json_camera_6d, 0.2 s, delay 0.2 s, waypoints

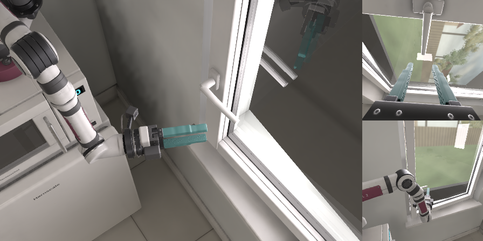R 46 29 1130, 99 -14 5, -1 -43 -90, 45. Camera 2238, -2 -43 -90
{"arm": {"position": [0.046, 0.029, 1.130], "rotation": [-0.147, -0.893, 0.424, -0.010, -0.428, -0.904], "gripper": 0.045}}

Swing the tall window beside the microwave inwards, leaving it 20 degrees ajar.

{"arm": {"position": [0.108, 0.003, 1.142], "rotation": [-0.076, -0.900, 0.428, -0.011, -0.429, -0.903], "gripper": 0.045}}
